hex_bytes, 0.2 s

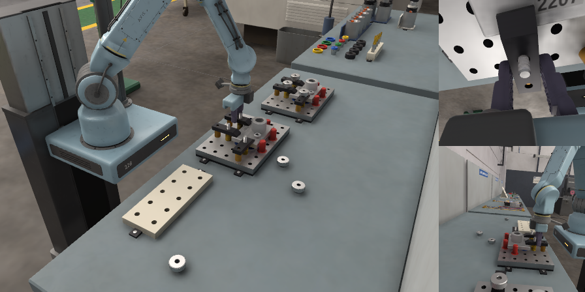R 68 598 1080, -1 100 1, -52 0 -85, 27. Base. Camera 667, 0 56 83, 100 0 0

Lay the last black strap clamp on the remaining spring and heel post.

800800800800800800526800800800
